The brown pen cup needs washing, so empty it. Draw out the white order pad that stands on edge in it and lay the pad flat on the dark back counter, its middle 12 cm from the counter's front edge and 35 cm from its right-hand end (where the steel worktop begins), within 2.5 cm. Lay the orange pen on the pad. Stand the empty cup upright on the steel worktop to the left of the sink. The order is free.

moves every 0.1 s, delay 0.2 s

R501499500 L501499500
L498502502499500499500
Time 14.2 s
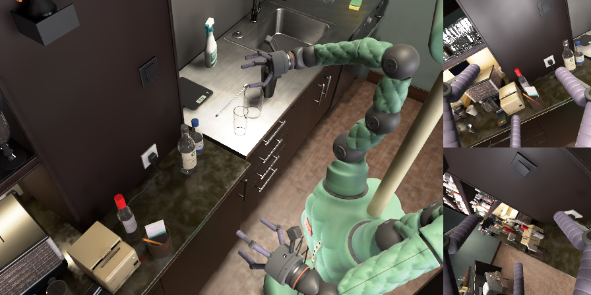C550 R516718519403507476481544588102e624674474 L510720362428507570570496572102e628679348

L494507505498501497500
L485516511496502494500
L474527516494502490500
L465537522493503487500
L460542524492503485500
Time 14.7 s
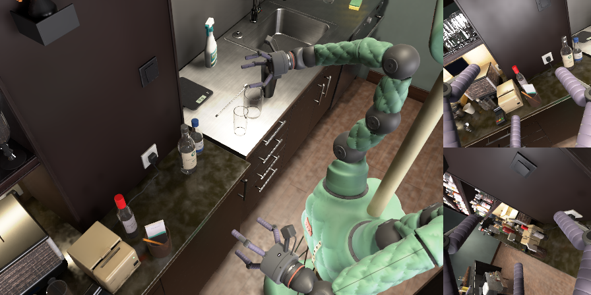C550 R516718519403507476481543588102e624674474 L507724364430512570570495571102e626680347

L459545526491503484500
R502498501 L458545526490502484500
L458545526490502484500
L458545525490502484500
L458545525490501484500
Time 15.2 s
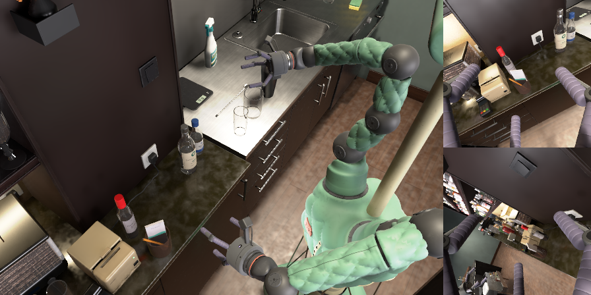C550 R516718519403507476481544588102e624674474 L489743374439536570572488569102e607683343

L458545525489501484500
L458545525489501484500
L458545526489501484500
L458545525489501484500
L459545525489501485500
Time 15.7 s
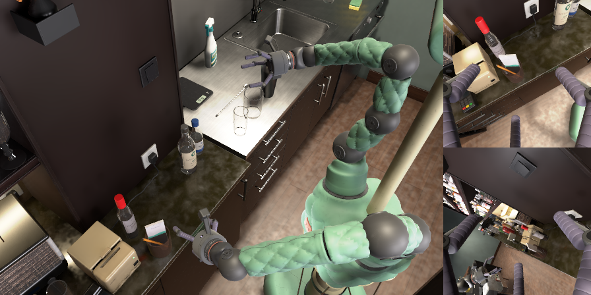C550 R516718519403507476481544588102e624674473 L471762385453560565570481569102e583690346

L459545524489500485500
L459544525489500485500
L461542523490500486500
L465538521490500487500
L473530516492500490500
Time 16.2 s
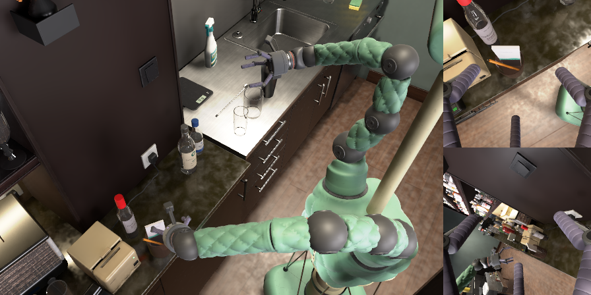C550 R516718519403507476481544588102e624674473 L452782396470579554566476571102e557706356

L481520511494499493500
L490510506
L496504502
L500500500500500500500
hold
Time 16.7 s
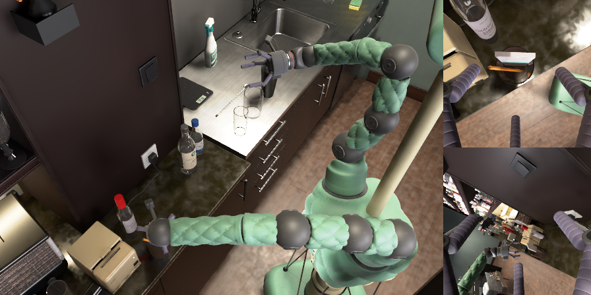C550 R516718519403507476481544588102e624674473 L442793402481587546563475573102e541725367

hold
hold
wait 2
L503497499
L503497498
L503497498
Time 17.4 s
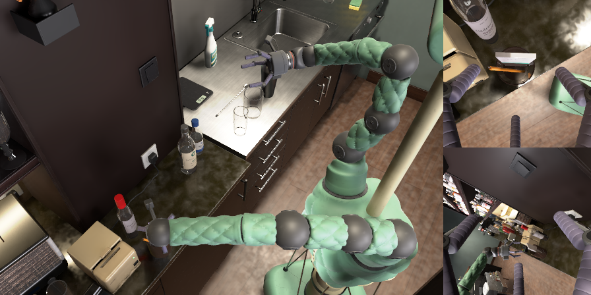C550 R516718519403507476481544588102e624674473 L442793402481587546563475573102e540726368

hold
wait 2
L500502502
L498508504
L495516509
L493523512
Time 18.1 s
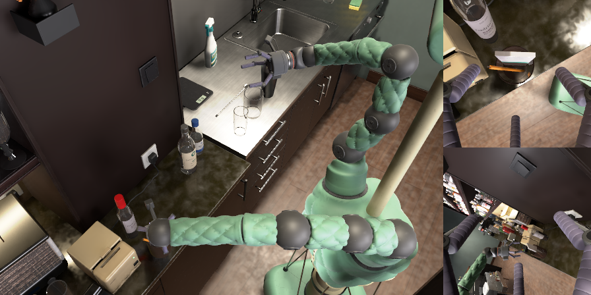C550 R516718519403507476481544588102e624674473 L442793402481587546563475573102e540726367

L493526514
L494525513
L496519510
L498513507
L499506504
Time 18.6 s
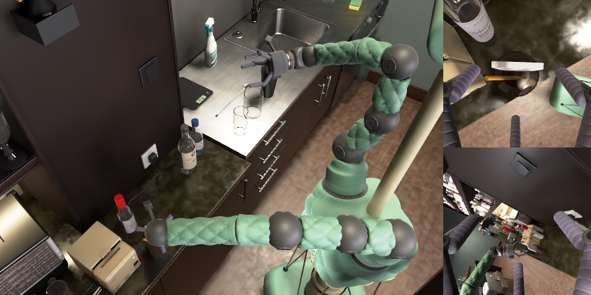C550 R516718519403507476481544588102e624674473 L439803407481587546563475573102e537733371

hold
L501499500
hold
hold
L502499499500500500466
hold
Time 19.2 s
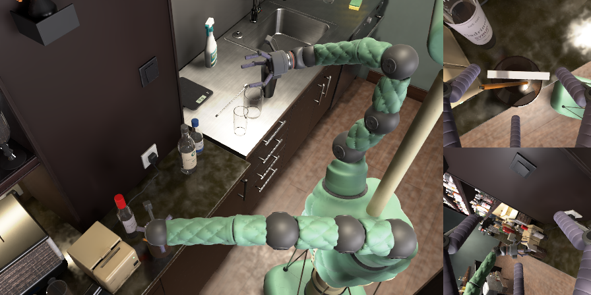C550 R516718519403507476481544588102e624674473 L438807409481587546563475573102e536736373

hold
hold
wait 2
L502498499
hold
hold
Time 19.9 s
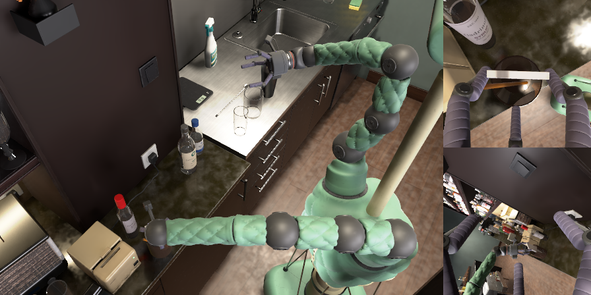C550 R516718519403507476481544588102e624674473 L438807409481587546563475573077e536736373

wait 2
L502494499
L502488499
L502475499
L502464500
L502455500
L502450499
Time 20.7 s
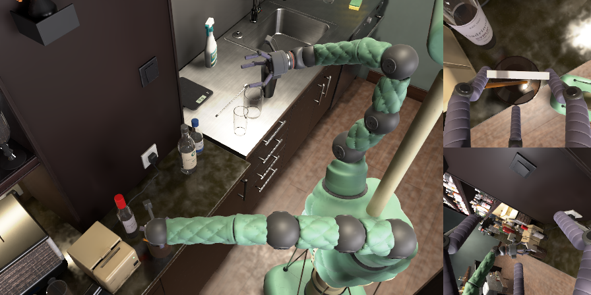C550 R516718519403507476481544588102e624674473 L438804409481587546563475573077e536735372

L501450499
L502454499
L502465500
L502476499
L502486499
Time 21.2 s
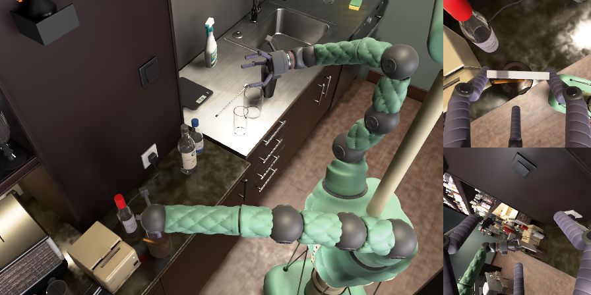C550 R516718519403507476481544588102e624674473 L438785409481587546563475573077e538730374

L502494499500500500500
hold
hold
L503498501499502502500
L505497503498504505500
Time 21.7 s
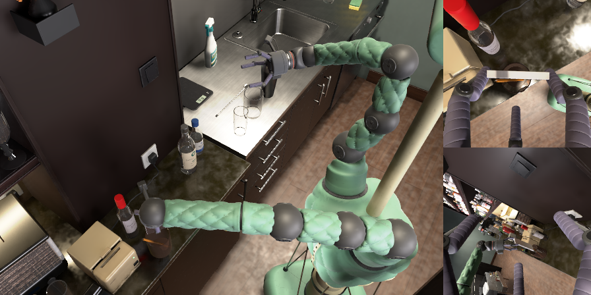C550 R516718519403507476481544588102e624674473 L438779409481587546563475573077e538729375

L509496507497507509500
L513495510495511512500
L515494512494513515500
L516495513493515516500
L516496514492515516500
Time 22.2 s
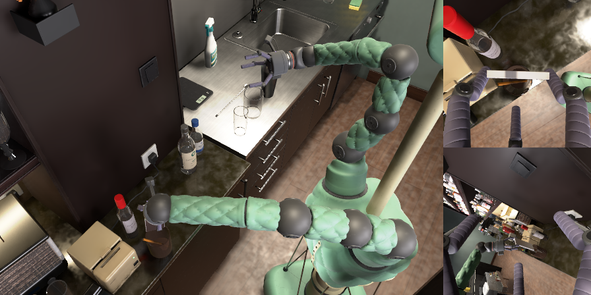C550 R516718519403507476481544588102e624674473 L441778412476586544572485568077e542721374

L516496515491515516500
L515498515490515516500
L515499515490515516500
L515501515490515516500
L514502515490514515500
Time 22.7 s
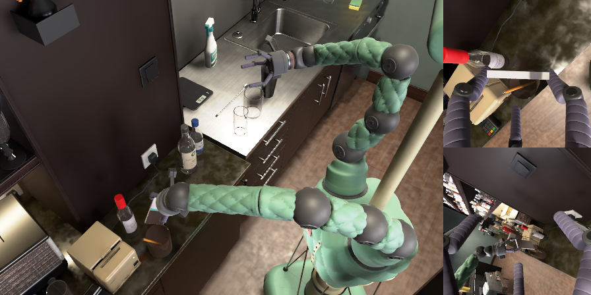C550 R516718519403507476481544588102e624674473 L447777418464585540585512550077e551708373

L514504516489514515500
L513505517488514515500
L513507517488515515500
L512508517487514514500
L512510517487514514500
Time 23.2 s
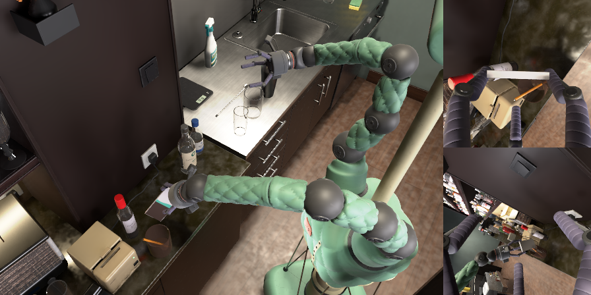C550 R516718519403507476481544588102e624674473 L452780426453581535588539527077e558701375

L511511517487513514500
L511512516486513514500
L511513516486513514500
L511515516485513513500
L511518517485513513500
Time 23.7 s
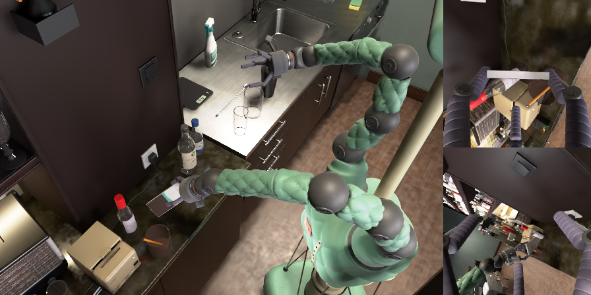C550 R516718519403507476481544588102e624674473 L456785433443577529580559500077e561699379

L509520516484513513500
L509522515484513513500
L508523514483512513500
L507525513483511512500
L507527513483511512500
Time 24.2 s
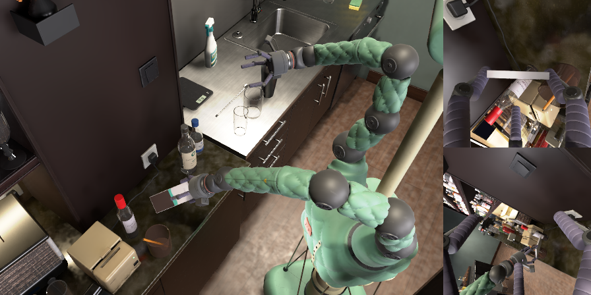C550 R516718519403507476481544588102e624674473 L460793440435572524567569473077e564705385

L506530513482511512500
L506532512482511512500
L506532512481511512500
L506532512481510511500e509542517
L506532512481510511500e505541518
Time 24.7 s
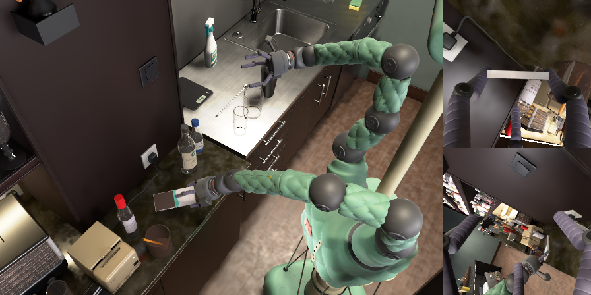C550 R516718519403507476481544588102e624674473 L462807446426565517546568443077e567719392

L506532512481509510500
L506532512481509510500
L506531511482508509500
L506530510484507508500
L505526507488505506500
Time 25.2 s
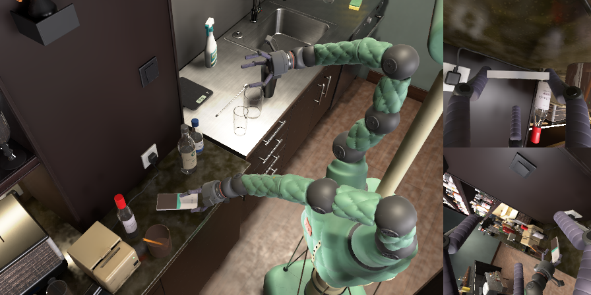C550 R516718519403507476481544588102e624674473 L464821451419558511529555422077e569735399

L504523505492503504500
L502517502496502502500
L501511500
L501505499
L501501499500500500500
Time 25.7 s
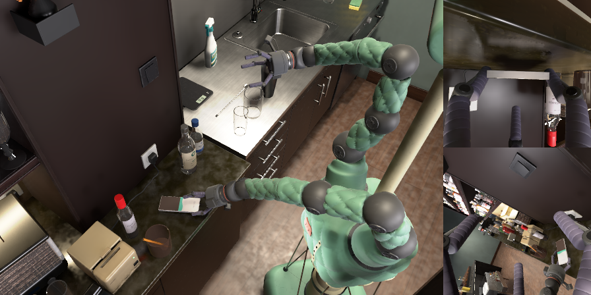C550 R516718519403507476481544588102e624674473 L466832455415553508519543411077e568745404

hold
hold
L501498499500500500515
hold
hold
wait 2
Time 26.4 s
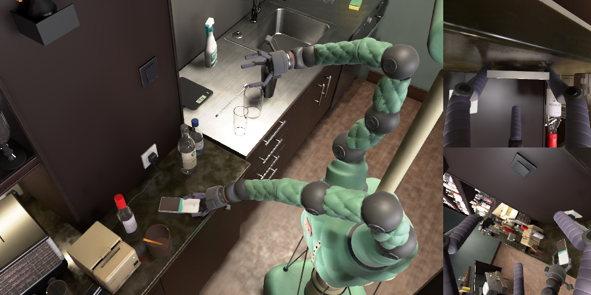C550 R516718519403507476481544588102e624674473 L465834454416553508518542411077e568747405

hold
hold
hold
R499502494501500499500 L504492499
R495507487503499498500 L507484498
R488516475505499495500 L510473492500500499500
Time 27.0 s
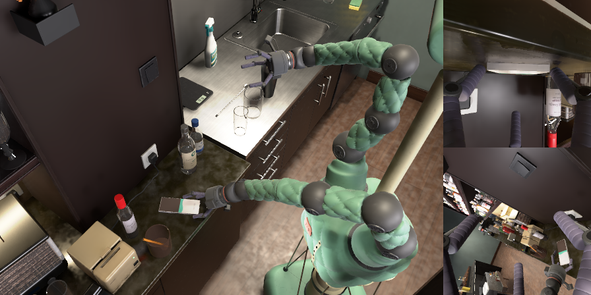C550 R516718519403507476481544588102e624674473 L465834454415553508518542411091e568747405

R482523465507498493493 L513466483500500497500
R478530457509498491500 L518466468499500493500
R475533453510497490486 L521469455499499490500
R474535451510497490500 L523473445498499488500
R474536451510497489480 L524475441498499486500
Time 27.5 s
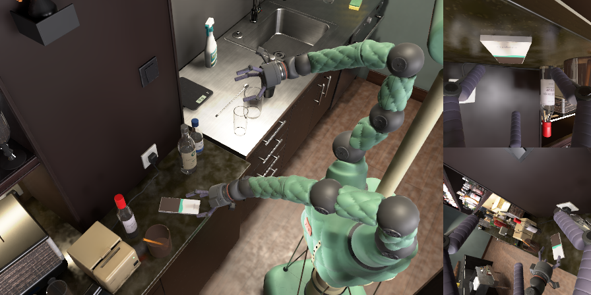C550 R509728507405518474482537591102e630676477 L470823448418557508520541411092e572737400

R474536451510496489500 L524475439498499486500e509451460
R474536451510496489490 L524474438498499486500e507449460
R474536451510496490500 L524475438498499486500
R474536451510496490493 L524475438498499485500
R474536450510495490500 L525475438498499485500
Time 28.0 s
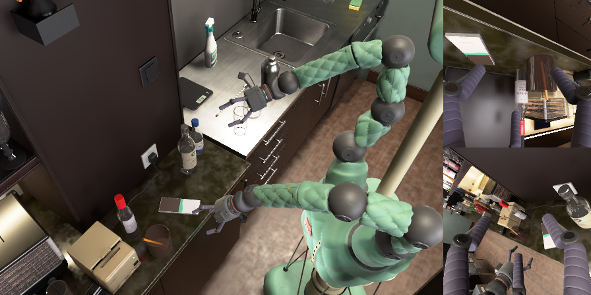C550 R497743487411536473482526595076e629679492 L480813423430571505528534410092e578716383

R474535450510495489493 L526475438498499485500
R474535451509494489500 L525475440498499486500
R474535451509494490493 L524476442498499486500
R474536451509494490500 L521479449498499488500
R474536451509494490493 L518483457499499490500
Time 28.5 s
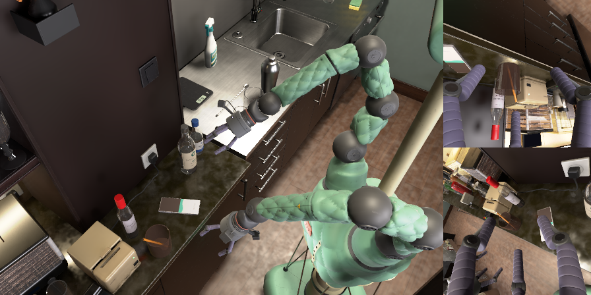C550 R486757469418551474479517596063e611684499 L489803400445583503534526410092e582697366

R474535452509494490500 L514488469499499492500
R474535452508494490493 L509491479
R473535452508493490500
R473534453508493490493
R474534453508493490500 L502498499
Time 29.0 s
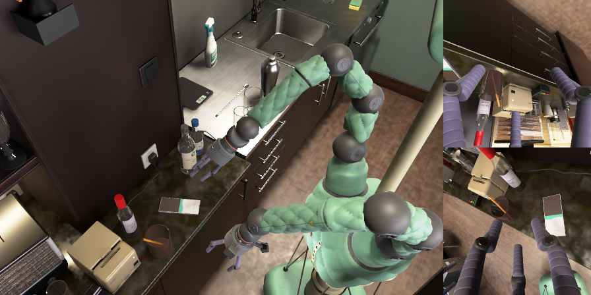C550 R473775446431568475471507596045e586688494 L496797383457590501539520410092e587689357

R474534453507493490500
R475534452507493490500
R475535452507492490500
R474535453507492490500
R475534454506492490500
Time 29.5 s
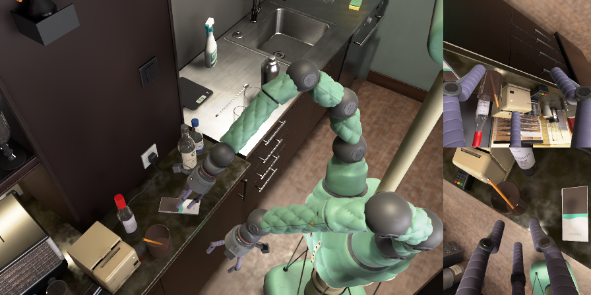C550 R462789428444580476463502593039e558692481 L496797382457590501539519410092e588688357

R477531458505493491500
R481526463504494492500
R486519473503495495500 L501498500
R491512482502497497500
R496505491501498499500
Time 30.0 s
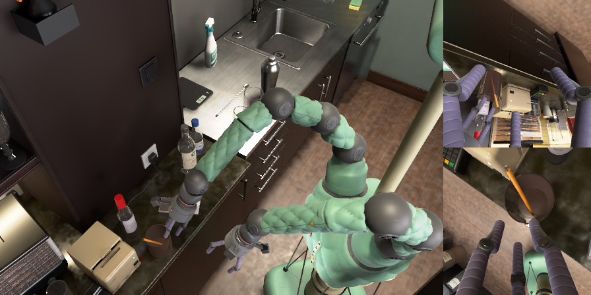C550 R450804407461590479453500588039e539705464 L496797382457590501539519410092e588688357

hold
hold
hold
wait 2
R502498501 L501499501
R502497501 L500499502
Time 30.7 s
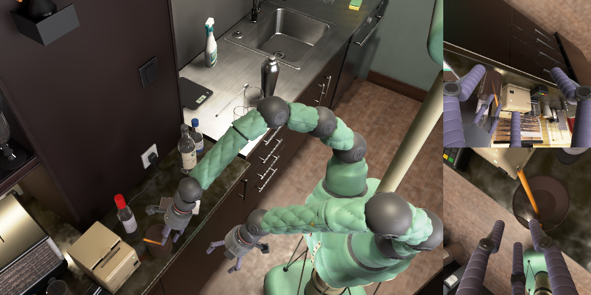C550 R448807404463591479450500587039e536710459 L496796382457590501539519410092e588688357

hold
R501497501
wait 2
R500500500
R499504499
R497509498
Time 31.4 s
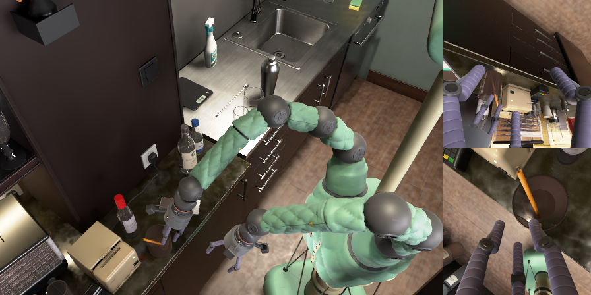C550 R449807404463591479450500587039e536710460 L496797382457590501539519410092e587688357

R495514497
R493519496
R492521495
R491521495
R492520496
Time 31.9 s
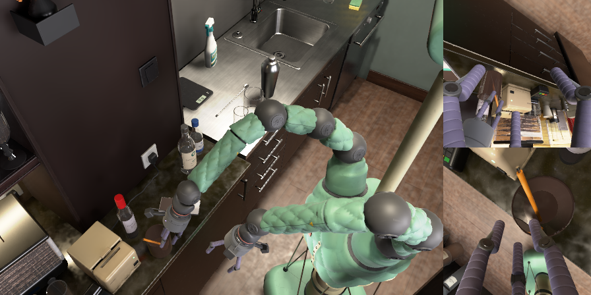C550 R447811403463591479450500587039e533713458 L496797382457590501539519410092e587688357

R494516497
R496511498
hold
R500501500
hold
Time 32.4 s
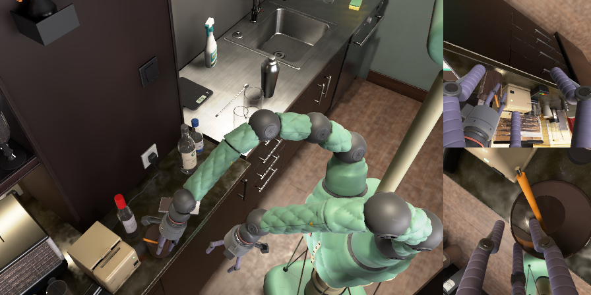C550 R443819401463591479450500587039e529720455 L496797382457590501539519410092e587688357

hold
hold
R501498501500500499461
hold
hold
hold
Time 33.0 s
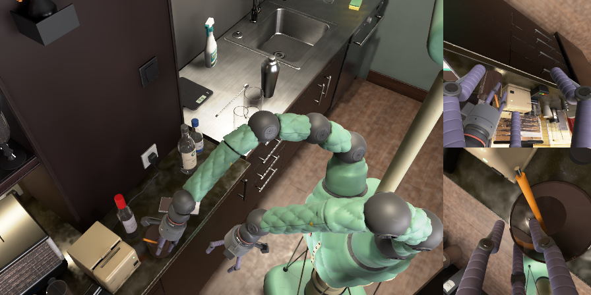C550 R443820401463591479450500587039e529721455 L496797382457590501539519410092e587688357

hold
hold
R501498500
hold
hold
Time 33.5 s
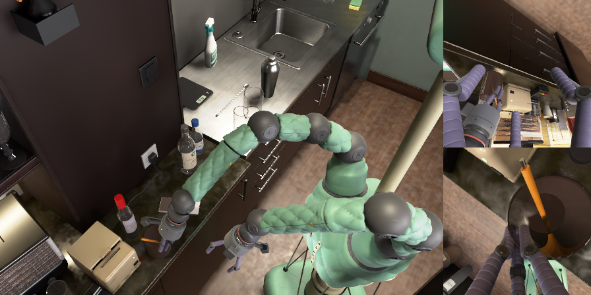C550 R443821401464591479450500587008e529721455 L496797382457590501539519410092e587688357

hold
hold
R502498500
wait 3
R501493500
R501487500
R501476500
R501469501
R501469501
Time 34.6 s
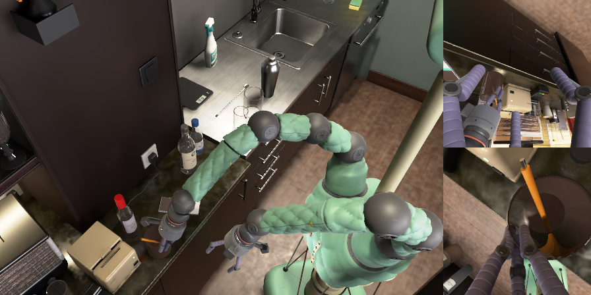C550 R443820401464591479450500587008e529721455 L496797382457590501539519410092e587688357

R501475501500500501500
R501485500
hold
hold
R501497501
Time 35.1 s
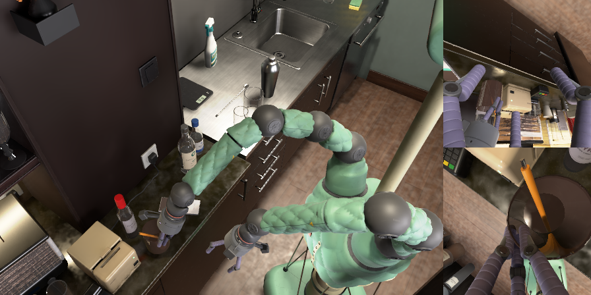C550 R443810401464591479450500587008e532716456 L496797382457590501539519410092e587688357

hold
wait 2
R505496507500502500500
R510493515500504499500
R518488529500508499500
R525485541501511498500
